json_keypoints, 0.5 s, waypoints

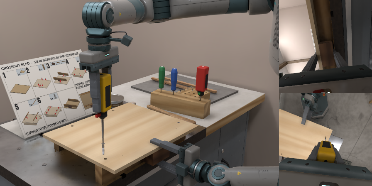R 603 108 246, -2 1 -100, 31 95 0, 42. L 464 -28 42, 85 -53 0, 0 0 -100, 60. Base. Camera 310 1064 624, 18 -93 -32, -98 -19 1
{"right": {"points": [605.9, 106.5, 366.4, 593.5, 78.3, 246.4, 612.7, 136.9, 246.5]}, "left": {"points": [361.7, 35.1, 42.1, 463.6, -28.3, 2.4, 463.7, -28.2, 82.0]}, "base": [0.0, 0.0, 0.000]}

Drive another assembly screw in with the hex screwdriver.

{"right": {"points": [598.3, 110.2, 354.4, 587.4, 86.6, 234.5, 603.5, 135.8, 234.5]}, "left": {"points": [362.3, 35.5, 42.8, 464.1, -27.9, 22.6, 464.2, -27.9, 62.7]}}
